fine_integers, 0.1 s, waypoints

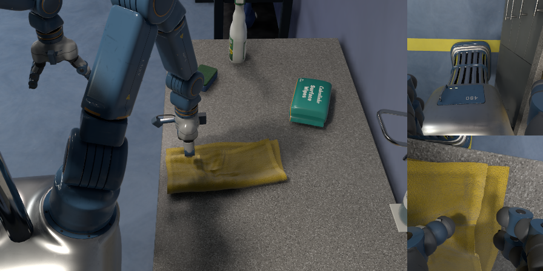R 286 -371 78, 4 0 -100, 100 0 4, 42, tips 0 -33 116, 15 31 118, -15 32 117. L 373 -64 260, 0 0 -100, 0 -100 0, 115, tips 0 72 116, 15 -71 117, -15 -71 117. Camera -643 -330 1036, 70 -6 -71, -10 -100 -1
28619,-37086,7799,21951,22058,388,4172,0,-3284,11572,1535,3130,11771,-1510,3167,11717,37334,-6388,26019,-31415,11,10,11460,0,7196,11558,1520,-7065,11729,-1520,-7065,11729

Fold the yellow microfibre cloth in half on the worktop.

28630,-36471,7553,22014,22034,421,4169,0,-3292,11568,1535,3140,11766,-1502,3204,11726,37325,-6433,26027,-31416,11,3,11460,0,7196,11558,1520,-7065,11729,-1520,-7065,11730
